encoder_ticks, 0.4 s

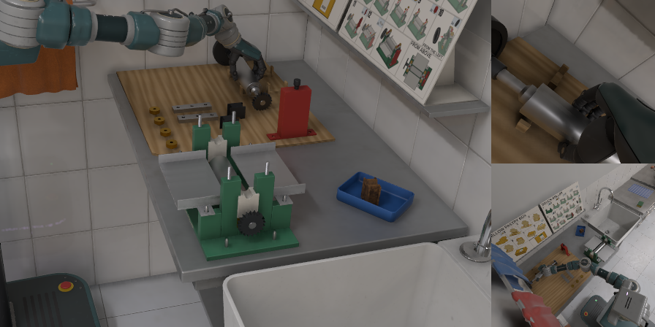R joints 78 -4 -94 47 52 -55 65, 710 143 894, 0 8 -100, 100 2 1, 41, tips 15 19 124, 21 75 125, 4 75 125, -13 75 122, -28 73 109. Torso joints 722. Base. Camera -32 -1655 1739, 34 79 -51, 93 -36 6
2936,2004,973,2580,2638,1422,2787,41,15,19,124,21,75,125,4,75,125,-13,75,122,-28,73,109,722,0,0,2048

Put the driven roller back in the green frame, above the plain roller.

2967,2020,994,2621,2647,1381,2787,26,20,65,105,21,47,117,5,60,121,-12,67,120,-27,69,109,722,0,0,2048
